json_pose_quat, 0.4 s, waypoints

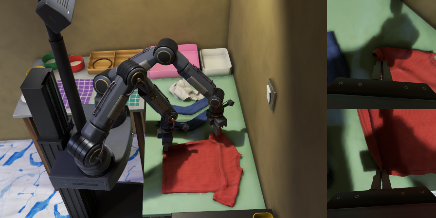R 337 59 23, -10 -5 -99, 14 -99 3, 4. L 580 155 45, 5 -2 -100, 54 -84 4, 4. Base. Camera 527 -1093 1368, -12 72 -68, 99 11 -6
{"right": {"position": [0.337, 0.059, 0.023], "rotation": [0.020, 0.996, 0.069, -0.050], "gripper": 0.004}, "left": {"position": [0.580, 0.155, 0.045], "rotation": [0.017, 0.958, 0.284, 0.021], "gripper": 0.004}, "base": [0.000, 0.000, 0.000]}

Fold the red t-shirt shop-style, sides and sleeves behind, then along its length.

{"right": {"position": [0.339, 0.045, 0.035], "rotation": [-0.050, 0.994, 0.072, -0.058], "gripper": 0.005}, "left": {"position": [0.587, 0.111, 0.081], "rotation": [-0.051, 0.981, 0.187, 0.030], "gripper": 0.005}, "base": [0.000, 0.000, 0.001]}
